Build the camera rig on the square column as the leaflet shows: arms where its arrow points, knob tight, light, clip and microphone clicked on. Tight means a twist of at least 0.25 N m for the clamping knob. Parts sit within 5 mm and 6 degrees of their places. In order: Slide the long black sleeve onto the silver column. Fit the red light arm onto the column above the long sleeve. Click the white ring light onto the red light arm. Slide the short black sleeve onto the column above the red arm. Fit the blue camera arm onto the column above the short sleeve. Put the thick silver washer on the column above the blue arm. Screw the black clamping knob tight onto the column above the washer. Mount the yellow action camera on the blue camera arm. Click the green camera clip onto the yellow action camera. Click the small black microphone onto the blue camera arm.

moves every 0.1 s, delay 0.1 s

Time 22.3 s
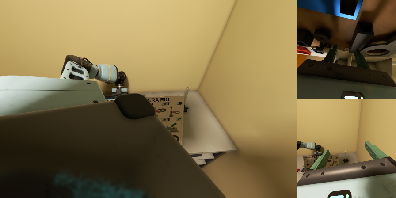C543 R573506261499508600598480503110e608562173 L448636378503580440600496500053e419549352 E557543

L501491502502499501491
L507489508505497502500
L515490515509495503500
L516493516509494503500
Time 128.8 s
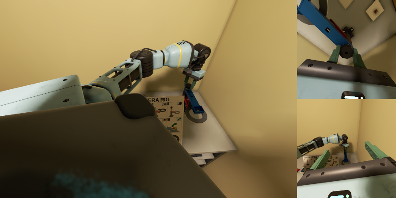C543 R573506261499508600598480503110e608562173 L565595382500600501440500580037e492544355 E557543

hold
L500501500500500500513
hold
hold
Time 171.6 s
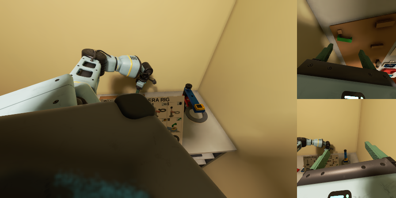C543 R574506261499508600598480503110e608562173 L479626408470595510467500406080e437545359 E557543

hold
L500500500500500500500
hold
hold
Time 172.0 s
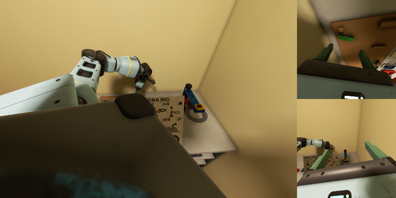C543 R574506261499508600598480503110e608562173 L478627408469594511470502405080e437546359 E557543

hold
hold
L501506502
L501514504
L500524505e514503503
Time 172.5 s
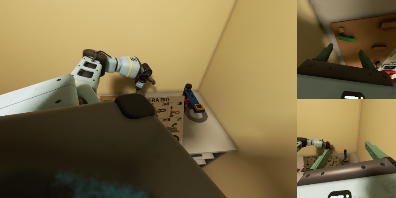C543 R574507261499508600598480503110e608562173 L478630409469594511470501405080e439546360 E557543

L500529505
L500526503
L500520501
L500513500
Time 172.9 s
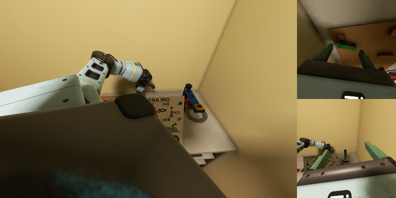C543 R574507261499508600598481503110e608562173 L478640410469594511470501405080e444548360 E557543

L499509500
L500504500
hold
hold
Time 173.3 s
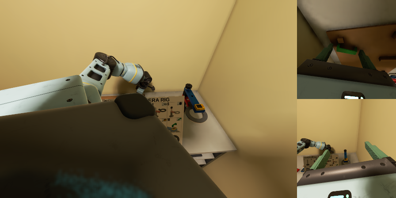C543 R574507261499508600598480503110e608562173 L478643410469595511470502405080e446550361 E557543

L500500500500499500460
L500500500500499500460
L500500500500500500460
L500500500500501500460
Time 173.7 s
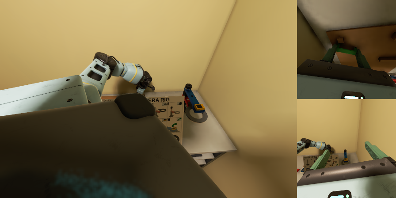C543 R574507261499508600598480503110e608562173 L478643410469595511471502404058e446550361 E557543

L500500500500500500490
L500500500500500500490
L500500500500500500490
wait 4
L500492500
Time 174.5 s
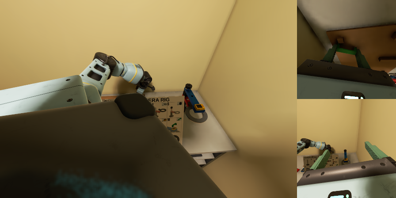C543 R574507261499508600598480503110e608562173 L478643410469595511470502405057e446550361 E557543

L501482499
L507471496499502500500
L514465491499505500500
L529465483499510499500
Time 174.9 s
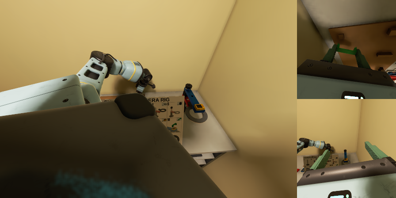C543 R574507261499508600598480503110e608562173 L479636410470595511469501405057e443548360 E557543

L540469475499514498500
L545472472498516498500e510488502
L546473471498516499500
L546474472499515499500
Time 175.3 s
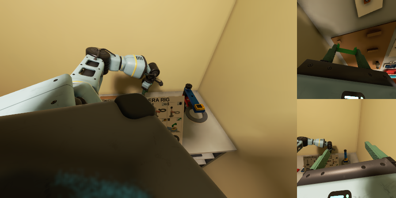C543 R574507261499508600598480503110e608562173 L494622400474595515452501412057e443543360 E557543

L547474471499516499500
L547473471499516499500
L546473472500516499500
L545473472500516499500e530486500
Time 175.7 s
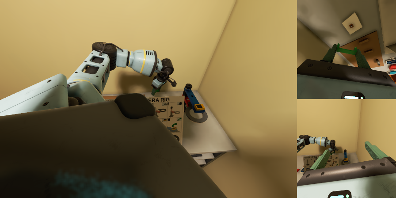C543 R574507261499508600598480503110e608562173 L517609386480596520430501428057e455537361 E557543

L546473471500516499500e532483498
L546473471500516500500
L547471472501516500500
L546474471501516500500
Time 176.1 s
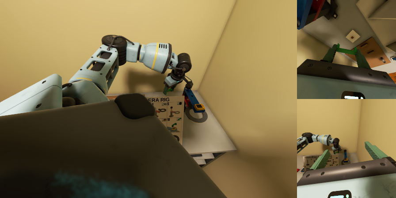C543 R574506261499508600598480503110e608562173 L534598375486596525417502445057e466532361 E557543

L546473471501516500500
L546473472501516500500
L545476471502516500500e538483484
L538487464502516501500
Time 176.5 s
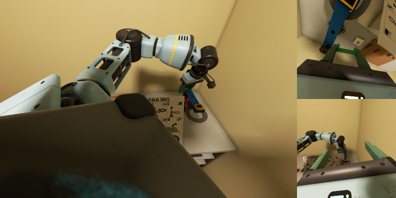C543 R574507261499508600598480503110e608562173 L554586362492595529406502467057e482526356 E557543

L530500457502516501500
L518514459502513500500
L508521466501509500500
L501521479500505500500
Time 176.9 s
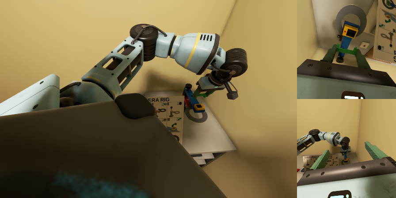C543 R574507261499508600598481503110e608562173 L567585346498594534401502488057e495524350 E557543

L500516491500502500500
L500509498
L500503500
hold
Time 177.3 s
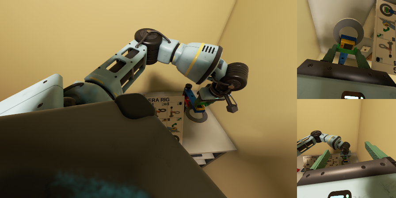C543 R574507261499508600598480503110e608562173 L568592340499594534400501493057e498526350 E557543

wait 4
L500501500
L500503500
L500505500
L500505500
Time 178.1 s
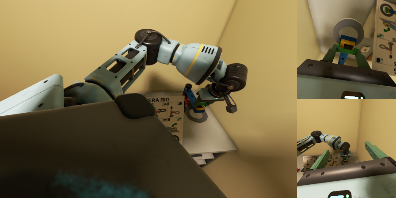C543 R574507261499508600598480503110e608562173 L568593340499594534400501493057e498527350 E557543

L500505500
L500505500
L500505500
L500505500
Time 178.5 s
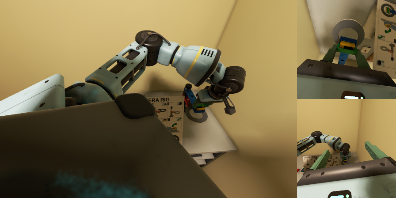C543 R574507261499508600598480503110e608562173 L568595340499594534400501493057e498528350 E557543

hold
L500501500
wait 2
L500504500
L500507500
L500511500
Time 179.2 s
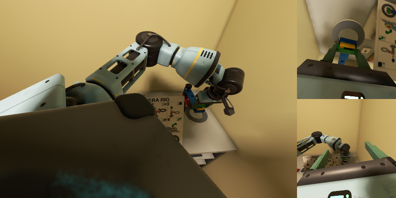C543 R574507261499508600598480503110e608562173 L568596340499594534400502493057e498529350 E557543

L500514500
hold
hold
hold
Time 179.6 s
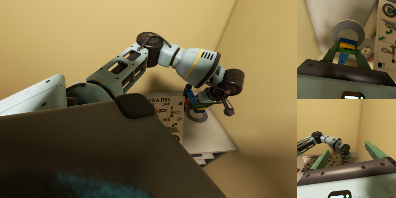C543 R574507261499508600598480503110e609563173 L569597340499594535400502493057e499529350 E557543

hold
L500507500499501501500
L500502500
L500501500
L500501500500500500517
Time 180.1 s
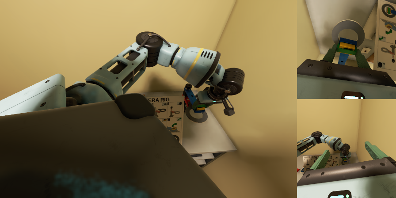C543 R574507261499508600598481503110e608562173 L568596340499594534400501493057e498529350 E557543

hold
hold
hold
hold
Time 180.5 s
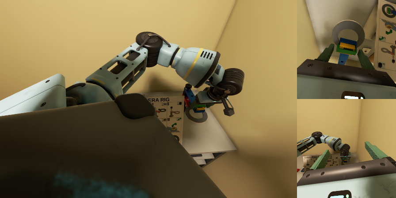C543 R574506261499508600598480503110e608562173 L568597340499594534400501493074e498529350 E557543

hold
L500492499
L499483500500500500466
L495474509499497499500e490486502
L490472522498492498500e481486506
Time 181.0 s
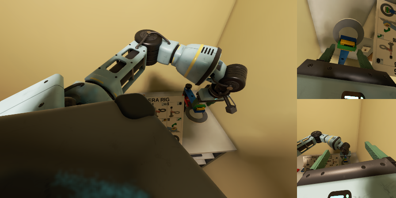C543 R574506261499508600598480503110e608562173 L567590341499594534400502492054e496526350 E557543

L484477539497488496500
L480485550497485495500
L477489555497483495500
L476490554497483496500
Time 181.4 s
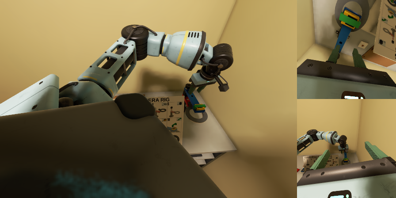C543 R574507261499508600598480503110e608562173 L559582361499596529405508471040e483525355 E557543

L469492550496482496500
L461496543496481495500e461503509
L452503530497482495500
L444509517497482496500
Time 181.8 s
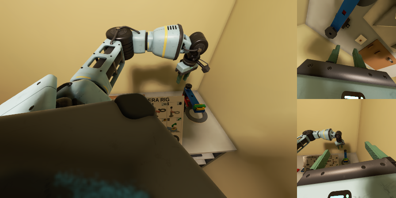C543 R573507261499508600598480503110e608562173 L545580378498597523415511448040e471526359 E557543

L441512506497484497500
L441514500498485498500
L440515497497485498500
L440516497497485498500
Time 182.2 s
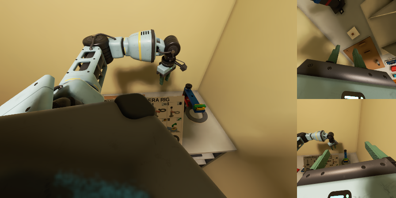C543 R573506261499508600598480503110e608562173 L516586380498598518433512427040e441535359 E557543

L441515497497486498500
L441515497497486499500
L441515497497485499500
L440515497497485499500
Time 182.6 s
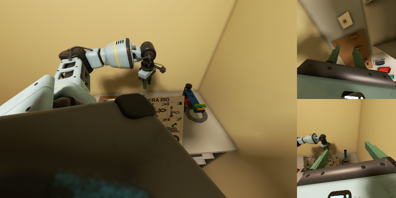C543 R573506261499508600598480503110e608562173 L491593379498599514451511414040e417545351 E557543

L440515497497486499500e456527467
L440515497497486499500e459528465
L442516497497485499500e464525463
L441516497497485500500e466521461
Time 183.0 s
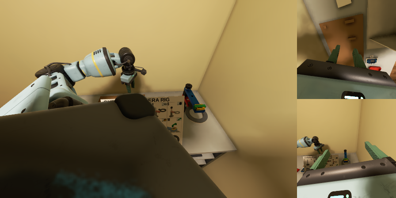C543 R574507261499508600598481503110e608562173 L464600378497600508471507404040e399557336 E557543

L443517495498486499500e471517460
L443523491497486500500e471506458
L447527486498487500500
L452532481498487500500
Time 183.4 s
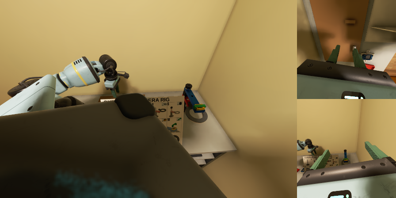C543 R574506261499508600598480503110e608562173 L443608375497600505490504401040e389561322 E557543

L459534477498489500500e483509459
L465534476498491501500e487510462
L476527481499494500500e492505473
L485518488499496500500e494497484
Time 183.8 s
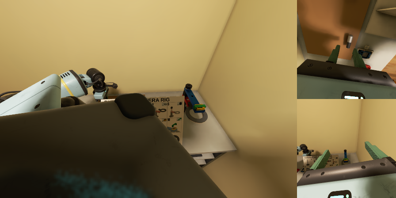C543 R574507261499508600598480503110e608562173 L426622366497600501505501400040e382563305 E557543

L493508495e497495494
Le499497499
hold
hold
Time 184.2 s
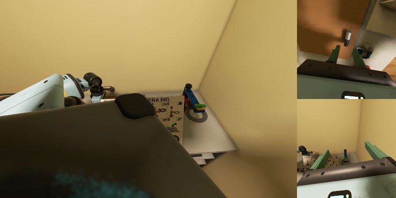C543 R574507261499508600598480503110e608562173 L423625364497600501507501400040e380562300 E557543

L500500499
hold
L500500500
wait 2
L500507500e500493504
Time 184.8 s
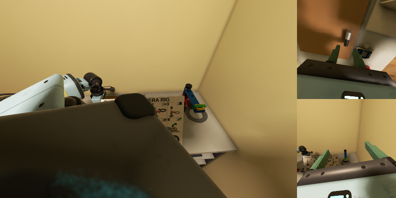C543 R574507261499508600598480503110e608562173 L423625364497600501507501400040e380562300 E557543

L500515500e499489505
L500524500
L500529501e502496509
L500526500e502491511
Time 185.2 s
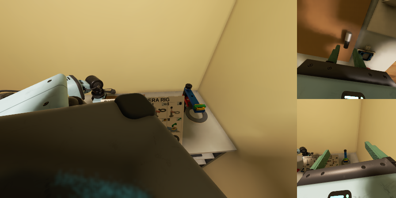C543 R574507261499508600598480503110e608562173 L423632364497600501507501400040e380560302 E557543

L500519500e502495508
L500513500
L500508500
L500504500
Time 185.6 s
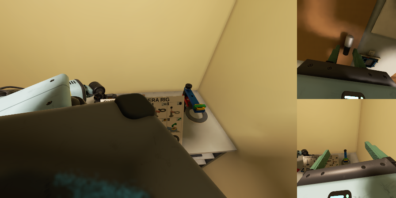C543 R573506261499508600598481503110e608562173 L423641364497600501507501400040e381558306 E557543

hold
hold
L501500500500500500460
hold
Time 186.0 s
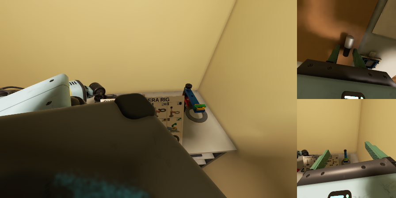C543 R573506261499508600598480503110e608562173 L423641364497600501507501400040e381558306 E557543

L500500500
hold
hold
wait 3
L500491500
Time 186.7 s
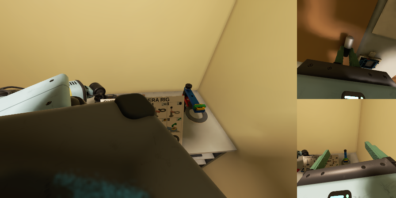C543 R573506261499508600598480503110e608562173 L423641364497600501507501400016e381558306 E557543

L501481500
L504469502500502500500e498494497
L508460507500505500500e499492501
L517455514500510500500e503490513
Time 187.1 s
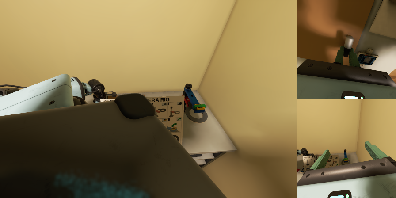C543 R574506261499508600598480503110e608562173 L424631365497600501505501400016e380555305 E557543

L525454520499515500500e508491524
L534455521500518500500e513491532
L540459518500519500500e516491535
L547466513500519500500e520495537
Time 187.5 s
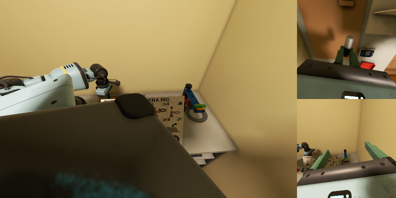C543 R574507261499508600598480503110e608562173 L436612372497600502482501402016e385551317 E557543

L553475508500518500500e524495539
L557482503500518500500e527494539
L560485500500518499500e531492539
L560488499500517500500e536493539
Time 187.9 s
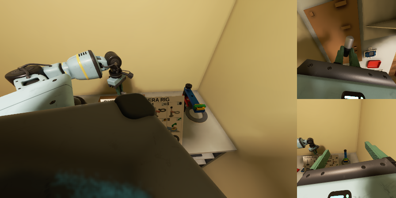C543 R574507261499508600598480503110e608562173 L460601375498600503456501410016e397549335 E557543

L559488499500516500500e540493537
L560487499500517499500
L560488499500517499500
L559488499500517500500
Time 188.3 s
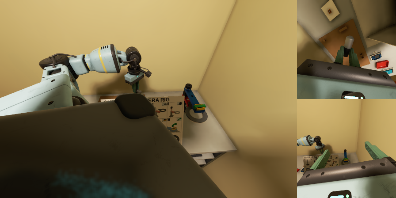C543 R574507261499508600598480503110e608562173 L483596374498600503437501422016e411546347 E557543

L560487499501517500500
L560487498501517500500
L560488498500517500500e554487516
L559490498500517500500
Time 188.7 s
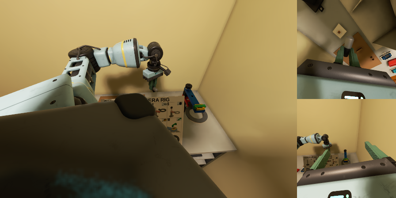C543 R574507261499508600598481503110e608562173 L512590373499600504417501444016e439540359 E557543

L560490497501517499500
L559496495501516500500
L561497494501517500500
L560501492500517500500
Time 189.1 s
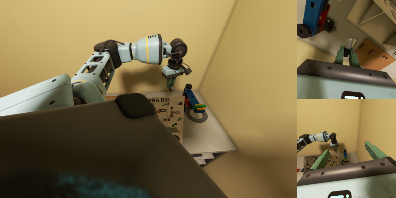C543 R574507261499508600598480503110e608563173 L535588372499600504407501463016e459538362 E557543

L558504490500516500500
L551507490501514500500
L541508492501512500500e539498488
L524511496501507499500e523501493
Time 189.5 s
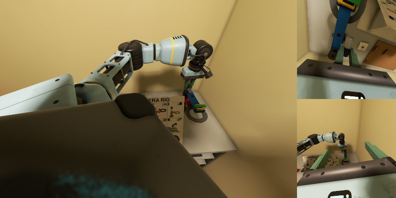C543 R574507261499508600598480503110e608563173 L562589368499600505401500488016e487537357 E557543

L509511499500503499500
L502508501
L500503501
hold
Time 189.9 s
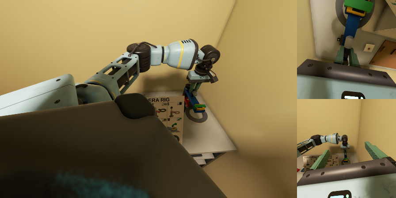C543 R574507261499508600598480503110e608562173 L566593367500600505400501493016e489538356 E557543

hold
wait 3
L500501500
L500503500
L500504500
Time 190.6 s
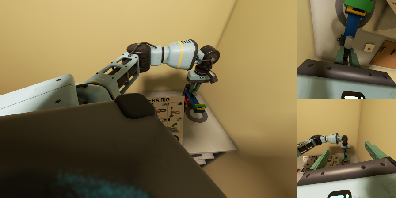C543 R574507261499508600598480503110e608563173 L566593367500600505400501493016e489539356 E557543

L500505500
L500505500
L500505500
L500503500
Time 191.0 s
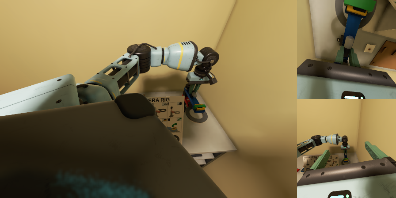C543 R574507261499508600598480503110e608563173 L566595367500600505400501493016e489540356 E557543

hold
hold
L500504500
L500509500
L500513500
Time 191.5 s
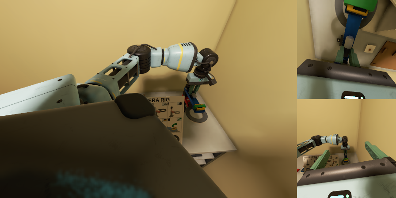C543 R574507261499508600598480503110e608563173 L567596367501600505400501493016e489540356 E557543

L499516500
L499517500
hold
L500516500
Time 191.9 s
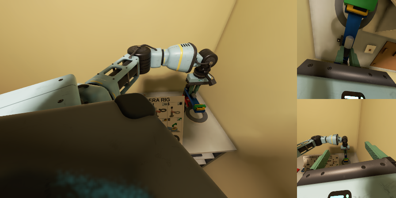C543 R574507261499508600598480503110e609563173 L567597368501600505400501493016e489541357 E557543

hold
L500516500501500501500
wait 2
L500513500
L500509500
L500505500
L500502500
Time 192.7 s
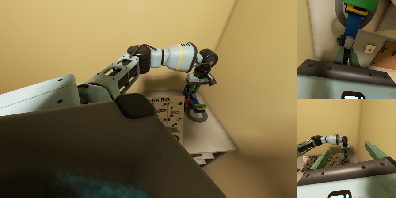C543 R574507261499508600598481503110e608563173 L566596367501600505400501493016e489540356 E557543

L500501500
L500501500500500500517
hold
hold
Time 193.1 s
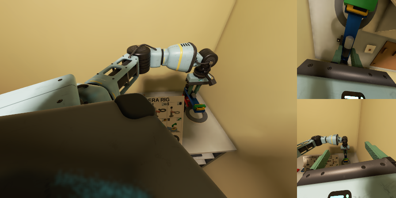C543 R574507261499508600598480503110e608562173 L566596367501600505400501493033e489540356 E557543

hold
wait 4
L500502500
hold
hold
